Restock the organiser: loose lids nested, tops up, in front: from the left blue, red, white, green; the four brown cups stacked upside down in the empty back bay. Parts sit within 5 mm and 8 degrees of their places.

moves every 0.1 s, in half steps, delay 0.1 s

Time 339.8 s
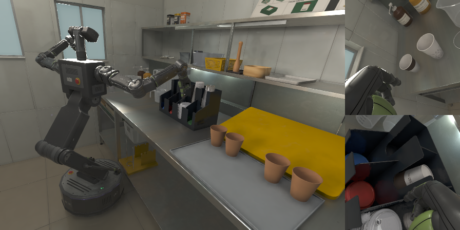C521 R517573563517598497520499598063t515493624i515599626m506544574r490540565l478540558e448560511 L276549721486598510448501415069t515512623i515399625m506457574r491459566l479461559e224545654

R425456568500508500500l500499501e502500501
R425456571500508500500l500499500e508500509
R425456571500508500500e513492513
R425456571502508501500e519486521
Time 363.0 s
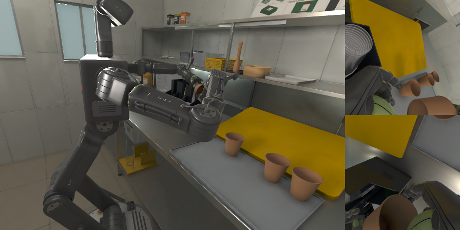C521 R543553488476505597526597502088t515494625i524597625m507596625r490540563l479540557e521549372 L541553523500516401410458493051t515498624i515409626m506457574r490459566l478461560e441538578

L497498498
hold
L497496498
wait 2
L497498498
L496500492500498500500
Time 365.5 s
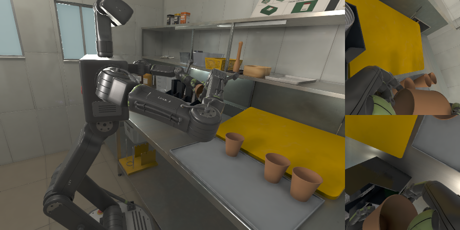C521 R543553488476505597526597502088t515494625i524597625m507596625r490540563l479540557e521549372 L540555509507514401410458488038t515490624i515417626m506457574r490459566l478461560e441539578

Lt500496500i500504500
Lt500498500i500502500m500500499l501500499
Ri501499500 Lm500500498r500500498l501500498
Lt500497500i500502500m500500497
Lr500500498l500500498
Lr500500498
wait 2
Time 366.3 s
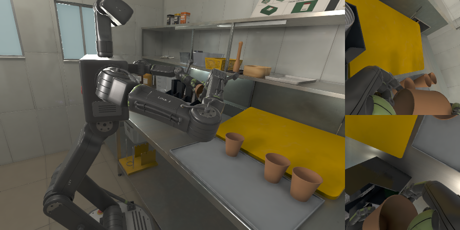C521 R543553488476505597526597501088t515494625i525597625m507597625r490540563l479540557e521549372 L540555509507514401410458488037t515489624i515417626m506457571r490460563l479461557e441539579

R497498500
Rt500499500m500499500
Rt500498499i500502500m500502500
R498498496t500496499i500505500m500505500
Rt500497499i500510499m500510500r500500501l500500501
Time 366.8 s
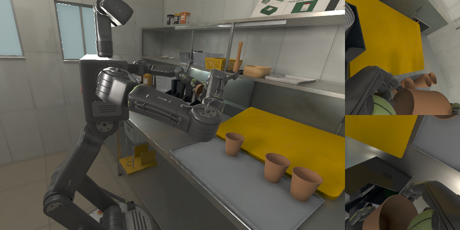C521 R543553488476505597526597502093t515491624i525599625m507599625r490540563l479540557e521549372 L540555509507514401410458488037t515489624i515417626m506457571r490460563l479461557e441539579

R498498493t500497499i499507499r500500502l500500502
R498498486m500504500 L497498500
R500498474i499500500r500500502 L498496503
R501498460t500499500l500500501 L496494512
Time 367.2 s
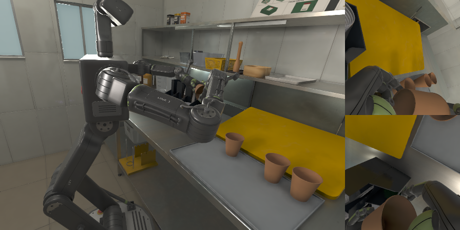C521 R543553485476505597526597502096t515489623i524606624m507606625r491540565l479540559e520549370 L540555510507514401410458488037t515488624i515417626m506457571r490460563l479461557e440539579

R504498447498498499500 L493490522504500501500
R507500447495494493500 L487478533513502500500e488476506
R513502454492490491500 L480464541522506497500e484460507
R521506468487486484500 L473456550531508497500
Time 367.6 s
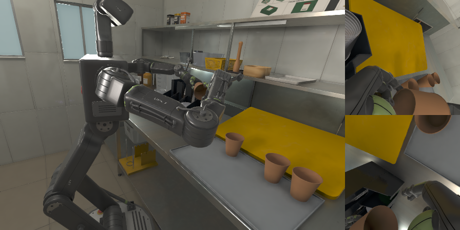C521 R545554476474508596529596500096t515488623i524606624m507606625r491540566l479539559e517549364 L538553515506520402410459487037t515488624i515417626m506457571r490460563l479461557e438537579

R525510479482482478500 L468458553535508497500
R526510487480478477500 L467460558538508497500
R527510488478478477500 L464464561538508497500
R526510487479478475500 L464468561538508497500
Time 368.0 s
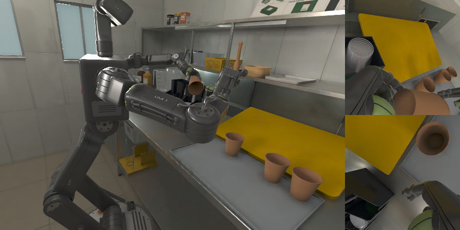C521 R551557471462528588545589492096t515488623i524606624m507606625r491540566l479539559e519545367 L531544530500548412408466481037t515488624i515417626m506457571r490460563l479461557e432526581

R526510487479478475500 L463470560538510497500
R526512487479478475500 L464472561538510497500
R526512487479478475500 L466476562538510497500e483472499
R524512489479478475500e511478522 L466480562538510497500e486474499
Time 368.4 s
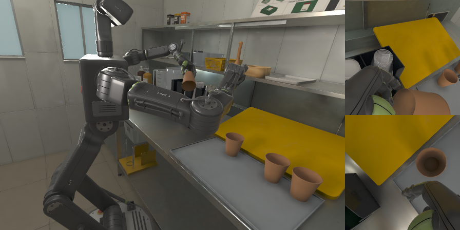C521 R555561468456546577560579488096t515488623i524606624m507606625r491540566l479539559e521543371 L524540542497568426406473479037t515488624i515417626m506457571r490460563l479461557e428523582

R523512488479478475500 L467480563539508496500
R523512488479478475500 L468482562539508496500i500503500m500500499
R522512489480478477500 L470482563538508497500
R522514489480480477500 L473484563540510498500
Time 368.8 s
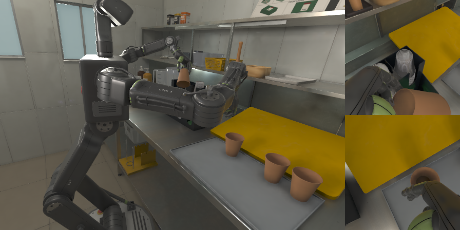C521 R561564465454565560575565487096t515488623i524606624m507606625r491540566l479539559e523539375 L518538557495586449404482479036t515488624i515417626m506457571r490460563l479461557e424519582

R522514489479478475500 L473484563540510498500
R522514489479478475500 L476486562538508497500
R519516489479478475500 L476488565538508497500
R519516489479478475500 L479490568539508496500
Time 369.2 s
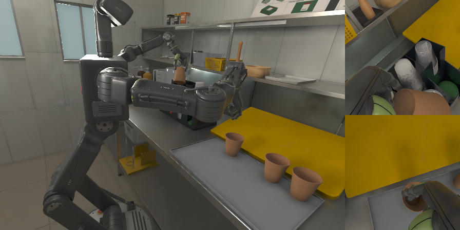C521 R566569462459581541587548492096t515488623i524606624m507606625r491540566l479539559e525536379 L513535573495597475402490482036t515488624i515418626m506457570r490460563l479461557e421517582

R519516489480478477500 L482492567539508496500e484494500
R517518491480478477500 L487496571538508497500
R517520491479478475500 L491496575535508497500
R517520491480478474500 L501500582530508498500
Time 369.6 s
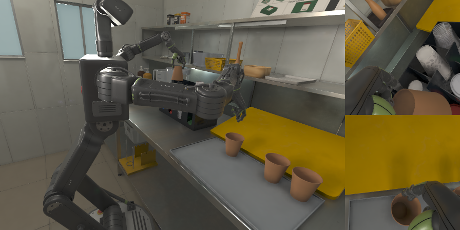C521 R571574460471594518596530502096t515488623i524606624m507606625r491540566l479539559e526535382 L510534592497600507401498487036t515488624i515418626m506457570r490460563l479461557e418517582

R516520490482478475500 L511502588521506499500
R513522490480478477500 L527504588511502499500
R513524490480478477500 L537506581506500499500
R515526491479478475500e500500503 L536506557
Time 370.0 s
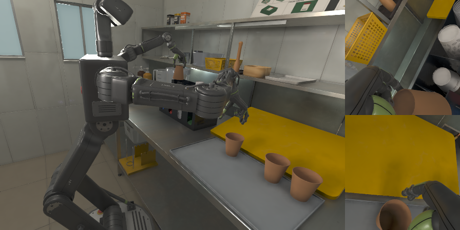C521 R575578458484599502598515513096t515488623i524606624m507606625r491540566l479539559e526535382 L514536610498599516401500489036t515488624i515418626m506457570r490460563l479461557e422517582

R514530488480480477500e500500500 L527504534
R513536490483480479500 L513500513e523492493
R512544489485484483500 L502498501
R510538490492490488500
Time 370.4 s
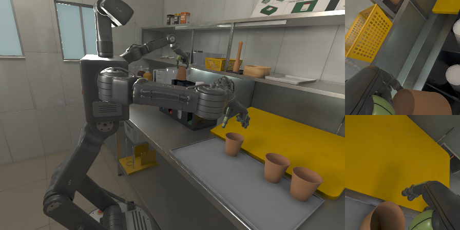C521 R579587455503599486596501528096t515488623i524606624m507606625r491540566l479539559e526537382 L519537617498599517401500489036t515488624i515418626m506457570r490460563l479461557e430515580

R506532492497496495500
R504516495
hold
R498500496500500500500
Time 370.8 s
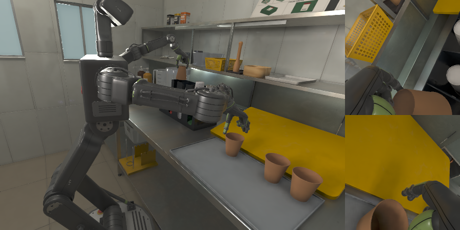C521 R581592454506599484595499530096t515488623i524606624m507606625r491540566l479539559e525539382 L519537617498599517401500489036t515488624i515418626m506457570r490460563l479461557e430515580

R498498496
hold
L498496496
L499496494
L499494494
hold
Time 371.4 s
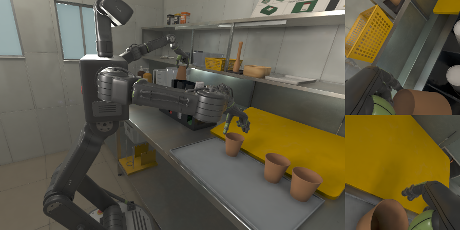C521 R581592454506598484595500530096t515488623i524606624m507606625r491540566l479539559e525539382 L519537617498599517401500489036t515488624i515418626m506457570r490460563l479461557e430515580

hold
hold
L496502499501500498500
L496510502500500497500
L495526503500500497500
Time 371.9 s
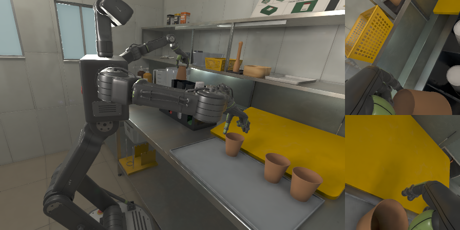C521 R581592454506598484595500530096t515488623i524606624m507606625r491540566l479539559e525539382 L519538617499599517401501489036t515488624i515418626m506457570r490460563l479461557e429516580

L496538502500500497500
L497548500
L498554499
L498558496
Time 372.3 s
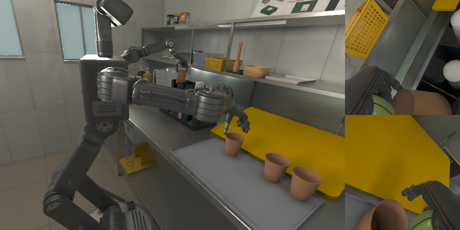C521 R581592454506598484595500530096t515488623i524606624m507606625r491540566l479539559e525539382 L519548618500599517401502489036t515488624i515418626m506457570r490460563l479461557e426520582

L498558496
L498560496
L498560499
L500556497e496516502
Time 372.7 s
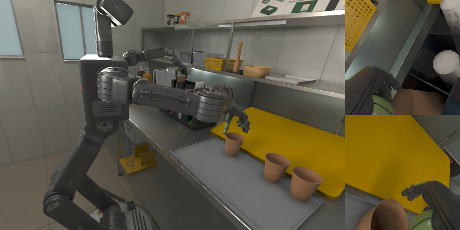C521 R581592454506598484595500530096t515488623i524606624m507606625r491540566l479539559e525539382 L519562618500599517401502489036t515488624i515418626m506457570r490460563l479461557e424526583

L497548498e494508501
L498538496
L498528496
L498516496
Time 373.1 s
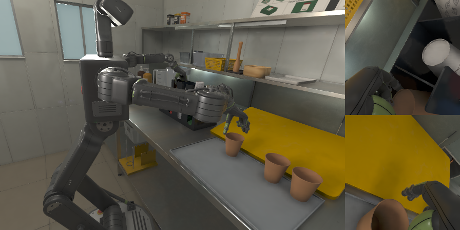C521 R581592454506598484595500530096t515488623i524606624m507606625r491540566l479539559e525539382 L519571618500599517401502489036t515488624i515418626m506457570r490460563l479461557e423528583

L500510497
L500502497
hold
hold
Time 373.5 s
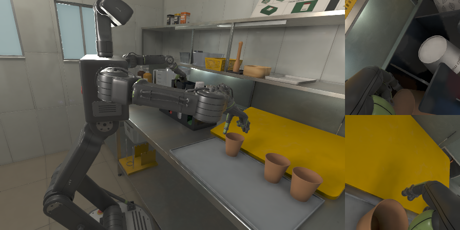C521 R581592454506598484595500530096t515488623i524606624m507606625r491540566l479539559e525539382 L519573618500599517401502489036t515488624i515418626m506457570r490460563l479461557e423528583

R500510497
R501520496
R501528493
R502528494
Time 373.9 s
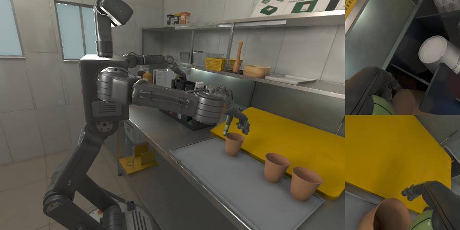C521 R581596454506598484595500530096t515488623i524606624m507606625r491540566l479539559e525541382 L519573618500599517401502489036t515488624i515418626m506457570r490460563l479461557e423528583

R501524496
R497516498
R497506498
hold
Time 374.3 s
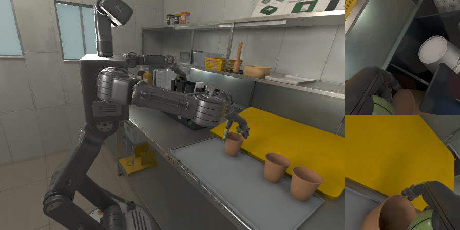C521 R581600453506598484595500530096t515488623i524606624m507606625r491540566l479539559e525543382 L519573618500599517401502489036t515488624i515418626m506457570r490460563l479461557e423528583

hold
Rt500504501i499492501m500495500
hold
Rt500504501i500493501m500495500
Rt500506500i500495500m500495500
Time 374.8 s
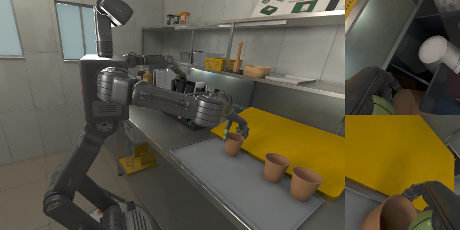C521 R581600453506598484595500530093t515492624i523598625m507602625r491540566l479539559e525543382 L519573618500599517401502489036t515488624i515418626m506457570r490460563l479461557e423528583

Rt500506500i500495500m500495500
Rt500500501i500501500m500495500
Rm500495500
Rm500495500
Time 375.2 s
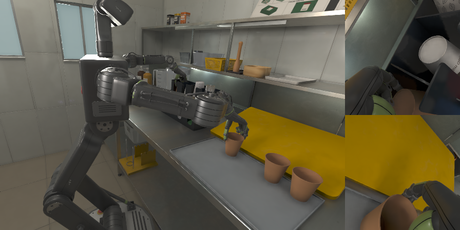C521 R581600453506598484595500530089t515493624i524598625m507596625r491540566l479539559e525543382 L519573618500599517401502489036t515488624i515418626m506457570r490460563l479461557e423528583

Rt500507501i500497500m499500500r499500499
Rm500501500r499500498l500500498
hold
Rt500503500m500498500r500500498
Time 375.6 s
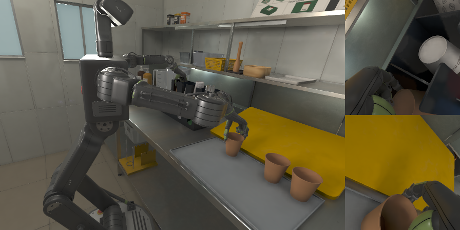C521 R581600453506598484595500530085t515496625i524597625m506597625r490540564l478540558e525543382 L519573618500599517401502489036t515488624i515418626m506457570r490460563l479461557e423528583

Rl501500499
hold
hold
R498490499 L498500496t500499500i500501500
R497478498 L498502496t501500500i500501500
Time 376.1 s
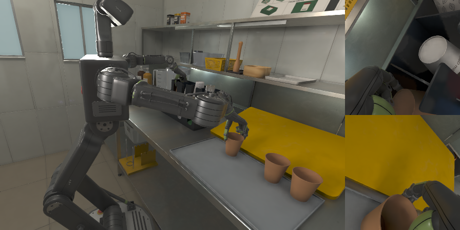C521 R581600453506598483595500530085t515496624i524596625m506596625r490540563l479540557e525543382 L519573618500599517401502489036t515488624i515418626m506457570r490460563l479461557e423528583

R495454496 L500498497t500502500i500498500
R493432492502502501500t499503500i500497500m500497500r500501499 L500494497t500504500i500495500
R488416490505504504500e500462490 L498492496t499508500i500492500m500500501r500500501l500500501
R480414487508508509500e498458486 L498490496i500494500m500500502r500500502l500500502
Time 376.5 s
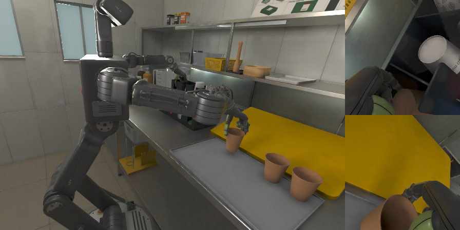C521 R580589453505599484596500529083t515497624i524595625m506595625r490541563l479540557e525537380 L519573618500599517401502489041t515491624i515414626m506457570r490460563l479461557e423528583

R477424484513514516500e497466482 L497486498t500504500m500500503
R475440480518518519500 L497478498m500500503r500500502
R472450480520520523500 L498456496l501500501
R471454479520522523500 L497432495r500500501
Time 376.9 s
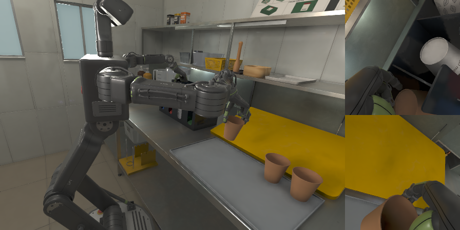C521 R575574450492600495598508519082t514497624i524594625m506595625r490541562l479540557e524532375 L519570618500599517401502489047t515495625i515410626m506457574r490460565l478461559e423527583

R469462478521524525500 L486418489
R466466478521524525500 L473418479
R462468480521522525500t501503501 L455434464497500500500
R461468479521522525500 L439454451494500501500
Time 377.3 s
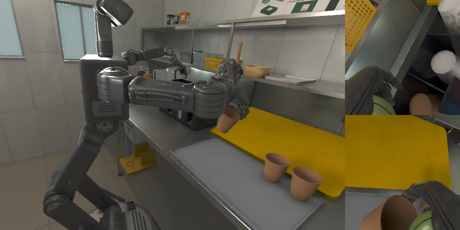C521 R567566447475596514597524505082t514497624i524594625m506594625r490541562l479540557e521531369 L515554615501599517401502489048t515496625i515410626m506457574r490460566l479461559e419523583

R458470479521522525500 L438468446486498502500
R457474483521522525500 L452472441475496503500
R457478486521522525500 L473472440468494505500
R456478488521522525500 L493468441462494506500
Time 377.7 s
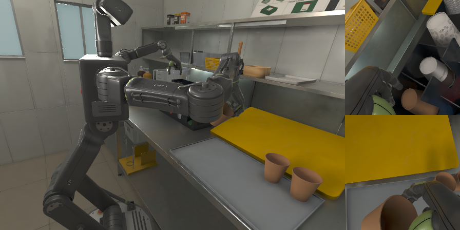C521 R558560445463586534591541495082t515498624i524594625m506594625r490541562l479540557e518532363 L503547604499600504401500487048t515496625i515410626m506457574r490460566l479461559e411524583

R457478493521522525500e484498472 L509468441461492507500e525480497
R456482501521522525500 L517468440462492506500e532480498
R456484511521522525500 L523470442461494504500e534484496
R459486519521522525500 L528474443461494504500
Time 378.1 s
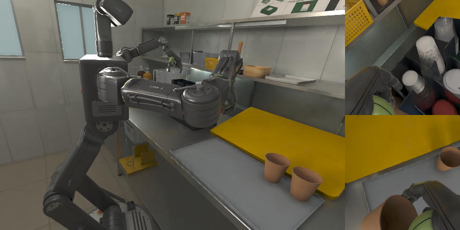C521 R550556445457574552582556489082t515498624i524594625m506594625r490541562l479540557e515532358 L505541592495598479402492483048t515496625i515410626m506457574r490460566l479461559e415521583

R466490529521522525500 L532480444462492506500
R474492538521522525500 L535486441463492504500
R482496542521522525500 L536492442462492503500
R487498546521522525500 L538498443461494504500
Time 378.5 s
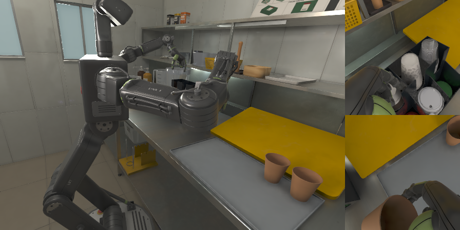C521 R542553454455554571566574486081t515498624i524594625m506594625r490541562l479540557e515535357 L513537577494586449403482481048t515496625i515410626m506457574r490460566l479461559e424520582

R493500548522522523500 L539504442462494506500
R495502547522522523500t499503500i500497501m501498500 L536510442463492504500
R497502549521522525500 L536516442462492503500e517514498
R498502550521522525500 L536520442462492503500
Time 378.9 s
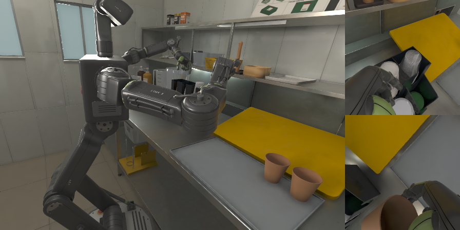C521 R541552465460533586550586490081t515498624i524594625m507594625r490541562l479540557e516539360 L521538564494568427405473483048t515496625i515410626m506457574r490460566l479461559e429522581

R500504551522522523500 L536524442461492504500
R500506554522522523500 L535528443462494506500
R501504560518520519500 L533530442463494504500
R501504562513516516500 L533530439463492504500
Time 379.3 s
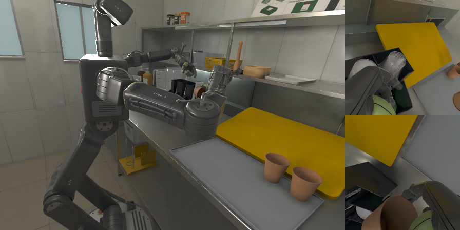C521 R542553477471512595532595498080t514498624i524593626m507594625r490541562l479540557e518544365 L529543551496544411407464487048t515496625i515410626m506457574r490460566l479461559e433528581

R500502554510510510500t501503501 L532532434466492504500
R499500540e513500531 L533534427469494503500
R499498517 L533532417476496501500
L530526414484496500500
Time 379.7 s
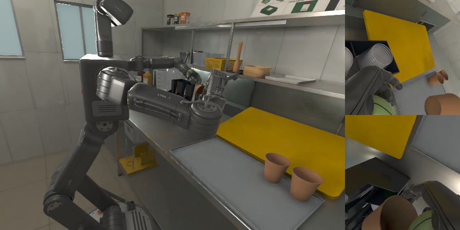C521 R543553488476505597526596501080t515498624i524593626m507594625r490541562l479540557e521545371 L536549539499524403409459491048t515496625i515410626m506457574r490460566l479461559e437534580

L519516428
R498496496 L510508452497498500500
L503502477
hold
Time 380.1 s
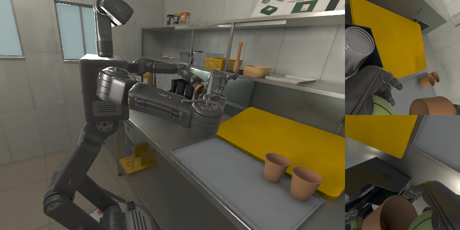C521 R543553488476505597526596501080t515498625i524593626m507594625r490541562l479540557e521544371 L541553524500516401409458493048t515496625i515410626m506457574r490460566l479461559e441538578

R497498500
hold
L497498498
hold
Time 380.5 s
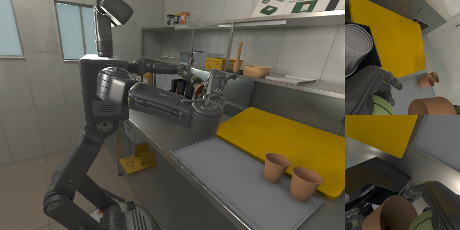C521 R543553488476505597526596501080t515499625i524593626m507594625r490541562l479540557e521544371 L541553523501516401410458493048t515496625i515410626m506457574r490460566l479461559e441538578

L496500492t500502500i500498500
L493504479500498500500
L491508467500496500500
L491508457500494500500
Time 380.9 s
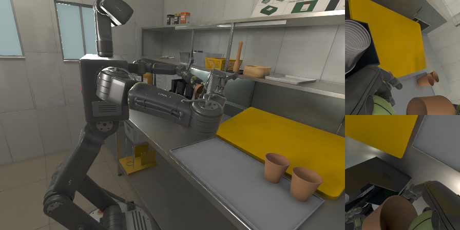C521 R543553488476505597526596501080t515499625i524593626m507594625r490541562l479540557e521544371 L540554520502516401410458492050t515498625i515408626m506457574r490460566l479461559e441538579

L493506454500494500500
L497502459
L501498467
L502496476
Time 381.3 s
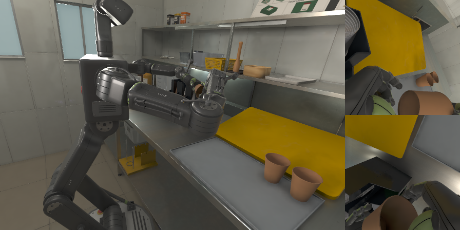C521 R543553488476505597526596501080t515499625i524593626m507594625r490541562l479540557e521544371 L540555511505516401410458489051t515498625i515408626m506457574r490460566l479461559e441538579

L500498484
L499498492
hold
hold
